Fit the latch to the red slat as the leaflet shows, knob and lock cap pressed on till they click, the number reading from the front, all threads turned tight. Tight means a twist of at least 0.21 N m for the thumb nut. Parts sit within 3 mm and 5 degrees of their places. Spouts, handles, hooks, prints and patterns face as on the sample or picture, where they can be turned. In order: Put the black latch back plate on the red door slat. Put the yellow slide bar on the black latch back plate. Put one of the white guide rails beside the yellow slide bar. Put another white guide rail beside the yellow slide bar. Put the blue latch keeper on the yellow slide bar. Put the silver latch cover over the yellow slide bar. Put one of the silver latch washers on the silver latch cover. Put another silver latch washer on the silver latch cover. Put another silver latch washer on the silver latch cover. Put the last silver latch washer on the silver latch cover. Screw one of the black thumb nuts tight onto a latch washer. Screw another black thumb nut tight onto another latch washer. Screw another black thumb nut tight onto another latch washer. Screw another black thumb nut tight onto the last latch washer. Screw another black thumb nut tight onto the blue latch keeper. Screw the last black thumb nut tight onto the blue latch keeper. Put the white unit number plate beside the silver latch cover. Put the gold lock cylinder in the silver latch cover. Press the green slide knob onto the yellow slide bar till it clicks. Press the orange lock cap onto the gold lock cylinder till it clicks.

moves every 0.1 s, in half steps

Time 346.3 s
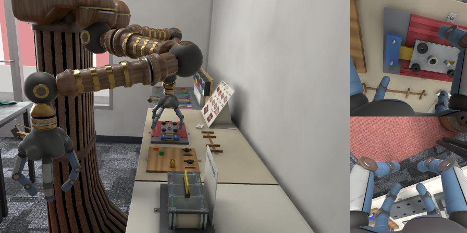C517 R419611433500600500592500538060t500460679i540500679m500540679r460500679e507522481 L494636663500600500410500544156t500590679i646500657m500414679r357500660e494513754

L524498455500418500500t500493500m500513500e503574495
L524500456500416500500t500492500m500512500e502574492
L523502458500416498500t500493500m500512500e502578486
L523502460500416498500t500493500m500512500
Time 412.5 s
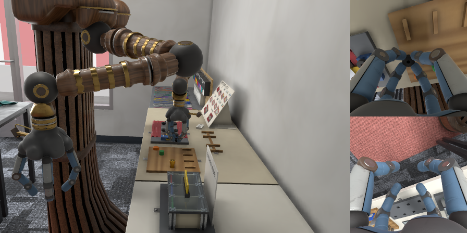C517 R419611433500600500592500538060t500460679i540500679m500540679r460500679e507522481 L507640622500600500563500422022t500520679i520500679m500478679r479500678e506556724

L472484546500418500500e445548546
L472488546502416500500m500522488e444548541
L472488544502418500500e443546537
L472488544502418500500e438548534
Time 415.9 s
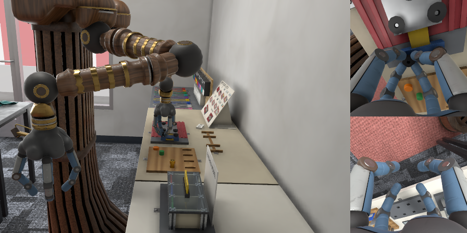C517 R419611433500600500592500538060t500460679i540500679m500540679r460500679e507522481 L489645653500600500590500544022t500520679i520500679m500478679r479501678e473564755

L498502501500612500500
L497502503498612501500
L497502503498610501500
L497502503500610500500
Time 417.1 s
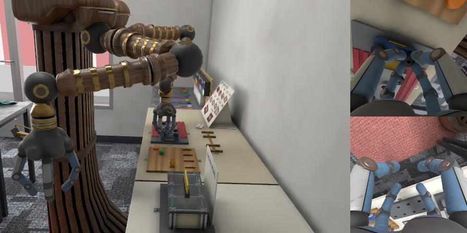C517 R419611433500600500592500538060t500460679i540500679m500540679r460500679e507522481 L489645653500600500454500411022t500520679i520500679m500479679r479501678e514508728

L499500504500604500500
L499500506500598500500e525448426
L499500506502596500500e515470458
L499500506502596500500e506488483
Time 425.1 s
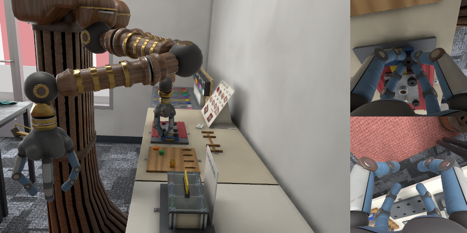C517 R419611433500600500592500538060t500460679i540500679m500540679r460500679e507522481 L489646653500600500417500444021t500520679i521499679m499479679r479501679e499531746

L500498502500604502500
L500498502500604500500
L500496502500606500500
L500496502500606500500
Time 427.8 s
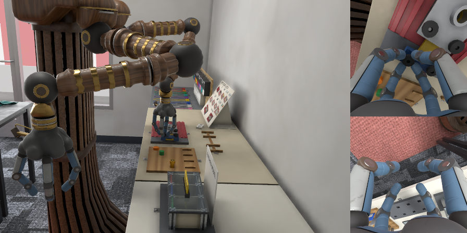C517 R419611433500600500592500538060t500460679i540500679m500540679r460500679e507522481 L489645653500600500520500598025t500522680i523500680m500477680r478500679e519497714

L498494501500490500500t500501499i502500499m500498499r499500499
L497498503500480500500t500502499i502500499m500498499r498500499
L497500503498466500500t500505499i505500500m500495500r495500500
L497500503498436500500t500507499i505500500m500494500r493500500
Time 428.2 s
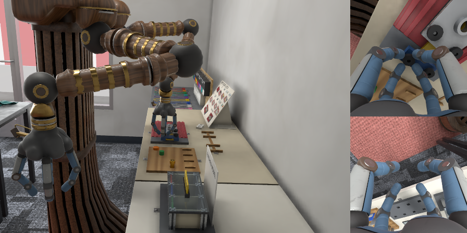C517 R419611433500600500592500538060t500460679i540500679m500540679r460500679e507522481 L489645653500600500498500600032t500526679i526500679m500474679r474500679e518499718

L500500502500408498500t500504500m500496500r495500500
L498500501500396498500r498500500
L498500501500394500500e455580577
L498500501500392500500
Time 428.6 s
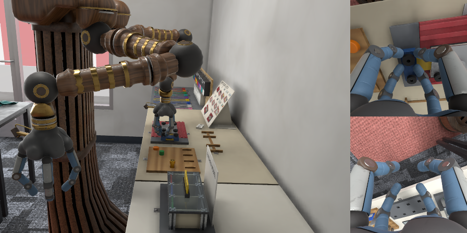C517 R419611433500600500592500538060t500460679i540500679m500540679r460500679e507522481 L489645653500600500435499576038t500529679i529500679m500471679r471500679e510514735

L498500501500392498500
L498500501500394498500
L498500501499394498500e441582553
L498500501499394498500e434590547
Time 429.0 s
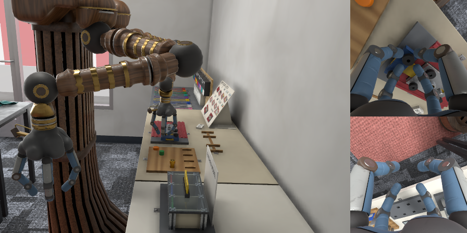C517 R419611433500600500592500538060t500460679i540500679m500540679r460500679e507522481 L489645653500600500400500504038t500529679i529500679m500471679r471500679e498532747

L498500501500394500500
L498500501500394500500e437586527
L498500500500394498500
L498500501500394498500e431590513
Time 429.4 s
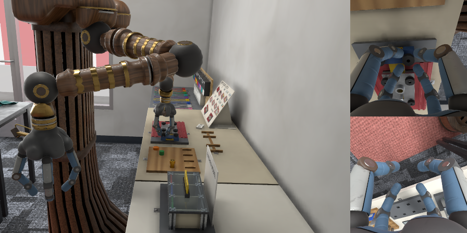C517 R419611433500600500592500538060t500460679i540500679m500540679r460500679e507522481 L489645653500600500437500423038t500529679i529500679m500471679r471500679e484551754

L498500501500394498500
L498500501500394498500e426590498
L498500501500394500500
L498500501500394500500e422590480
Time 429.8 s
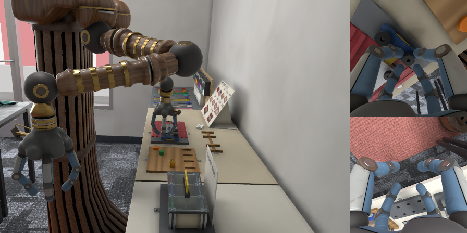C517 R419611433500600500592500538060t500460679i540500679m500540679r460500679e507522481 L489645653499600499513499401038t500529679i529500679m500471679r471500679e467571755

L498500501502394499500
L498500501502394499500e425586464
L498500500500394498500
L498500500500394498500e424580450
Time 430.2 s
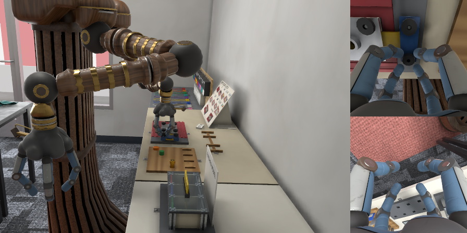C517 R419611433500600500592500538060t500460679i540500679m500540679r460500679e507522481 L489645653500600499582500442038t500529679i529500679m500471679r471500679e449589748

L498500501502394500500e425578439
L498500501502394500500e428574434
L498500501502394499500
L498500501502398499500e439556431
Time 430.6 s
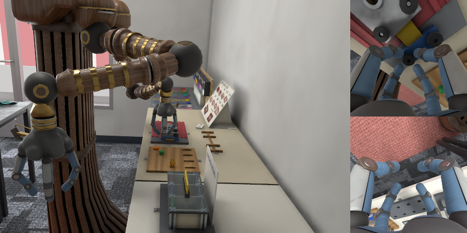C517 R419611433500600500592500538060t500460679i540500679m500540679r460500679e507522481 L489645653500600500598500520038t500529679i529500679m500471679r471500679e432605735

L498500501502404500500e459538444
L498500500502408500500e486516474
L498500501500410500500e501504494
L500500502500424500500e502502499
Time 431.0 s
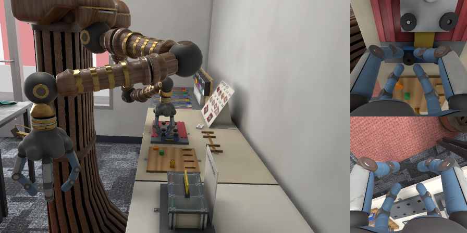C517 R419611433500600500592500538060t500460679i540500679m500540679r460500679e508522481 L489645653500600500562500578038t500529679i529500679m500471679r471500679e426610728

L500500502500458500500
hold
hold
hold
hold
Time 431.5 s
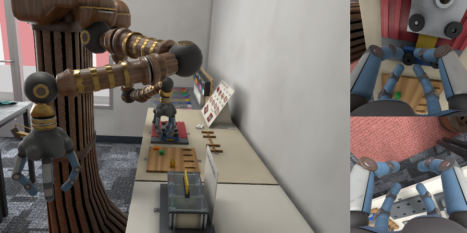C517 R419611433500600500592500538060t500460679i540500679m500540679r460500679e508522481 L489645653500600500553500585038t500529679i529500679m500471679r471500679e426610728

hold
L497502503
hold
hold
hold
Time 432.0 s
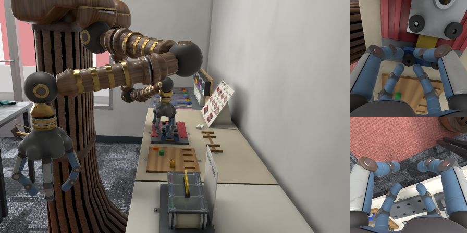C517 R419611433500600500592500538060t500460679i540500679m500540679r460500679e508522481 L489645653500600500553500585038t500529679i529500679m500471679r471500679e426610728

L500502502500502500500t500495500i496500500m500505500r504500500e512494509
L500504502500504500500r505500500e520488520
L498502501500506500500t500494500i495500500m500505500r505500500e521486522
L498500501500510500500t500495500i495500500m500506500r505500500e525482525
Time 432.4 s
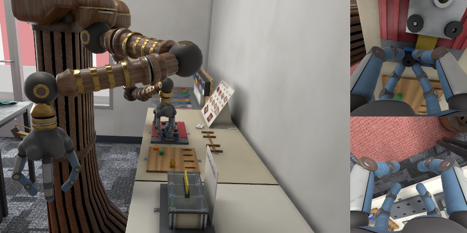C517 R419611433500600500592500538060t500460679i540500679m500540679r460500679e508522481 L489646653500600500556500583028t500524679i525500679m500476679r476500679e429608731

L498498501500522500500t500497500i495500500m500506500r505500500e543464542
L498498501500538500500t500498499i499500500m500502499r501500500
L498500501498566500500t500493496i492500496m500509495r508500495e547460543
L498500501498592500500t500487493i485500491m501516490r516499490
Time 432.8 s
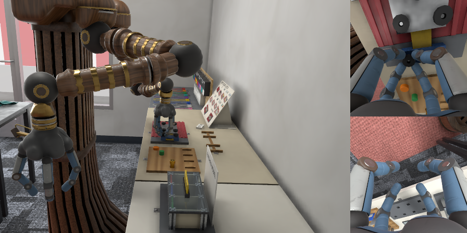C517 R419611433500600500592500538060t500460679i540500679m500540679r460500679e508522481 L489646653500600500584500554025t500523679i523500679m500478679r477500679e439600740

L498500501498602500500t500484491i480501488m501522487r521499488e573430554
L498498501498604500500m501521488r520499489e575424546
L498496501498606501500
L498498501500606502500e582416535
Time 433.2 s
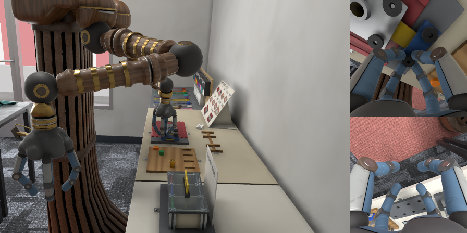C517 R419611433500600500592500538060t500460679i540500679m500540679r460500679e507522481 L489646653500600501597500477024t500522679i522499678m499478679r478501678e456583751

L498498501498604500500
L498496501498604500500e574416519
L497496503500604500500
L498496501500604502500e574414502
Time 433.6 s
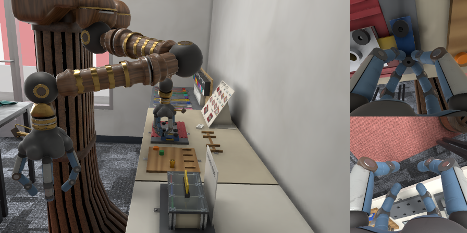C517 R419611433500600500592500538060t500460679i540500679m500540679r460500679e507522481 L489646653500600501551500414024t500521679i522499678m499478679r478501678e474564755

L498496501498606501500
L497496503498606501500i482503490m503520489r519497490
L497496503500604500500e567414482
L498496501500604500500
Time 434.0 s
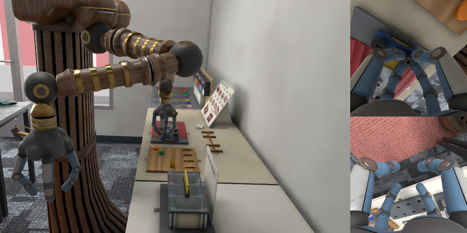C517 R419611433500600500592500538060t500460679i540500679m500540679r460500679e507522481 L489646653500600501473501404024t500521678i522499678m500478679r478500678e489545752

L497496503500604502500
L499496504500606502500
L500496502500606502500e554418458
L500496502500604500500
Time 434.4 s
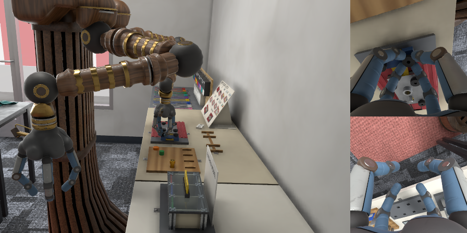C517 R419611433500600500592500538060t500460679i540500679m500540679r460500679e507522481 L489646653500600500412500453024t500521679i522500678m500478679r478500678e503527743

L499496504498604500500
L499496504500604502500
L500496502500604500500
L500496502500606500500
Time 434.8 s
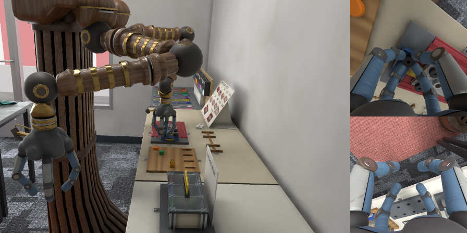C517 R419611433500600500592500538060t500460679i540500679m500540679r460500679e507522481 L489646653500600500405500531024t500521679i522500678m500478679r478500678e513510729

L500496502500606500500
L500496502500604500500e531432417
L498496501500598500500e518458447
L498496501502594500500i481503489e507484481
